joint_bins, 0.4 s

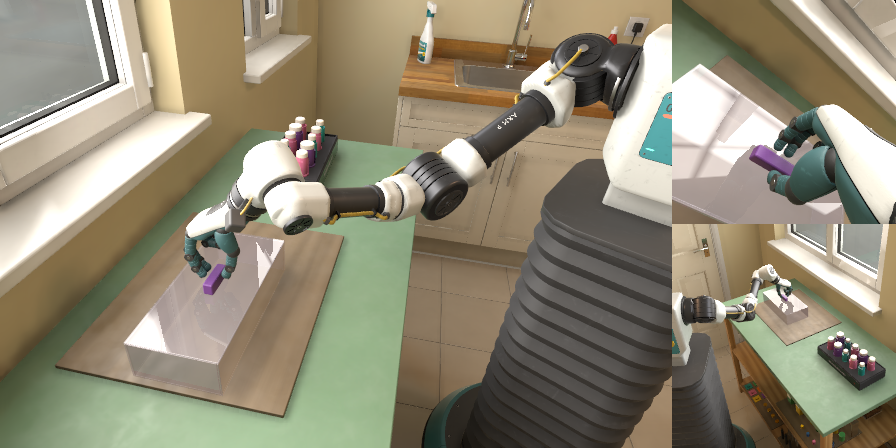R joints 48 23 57 -12 -81 48, 592 -523 115, 0 0 -100, 47 -88 0, 24, tips 15 27 124, 23 66 125, 6 66 125, -10 40 66, -22 39 60. Torso joints 378. Base. Camera 936 3 616, -66 -52 -55, -64 76 5

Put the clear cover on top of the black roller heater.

126 127 124 127 134 131 35 128 131 129 128 124 128 128 123 128 128 128 128 128 128 128 128 128 128 128
